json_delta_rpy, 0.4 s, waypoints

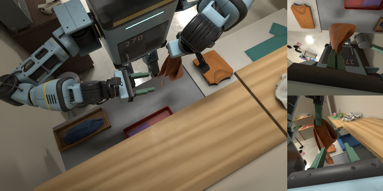R 343 -109 446, 20 95 -24, 98 -21 0, 55. L 320 30 498, -37 8 -93, -20 -98 -1, 3. Base. Camera 610 -234 1045, -35 13 -93, 47 88 -6

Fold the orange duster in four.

{"right": {"position": {"x": 8.6, "y": 18.5, "z": -5.8}, "rotation": {"roll": -1.2, "pitch": 0.2, "yaw": 2.3}}, "left": {"position": {"x": 0.0, "y": 0.0, "z": 0.1}}, "base": {"forward": 0.1, "left": 0.0, "turn_left": 0.0}}
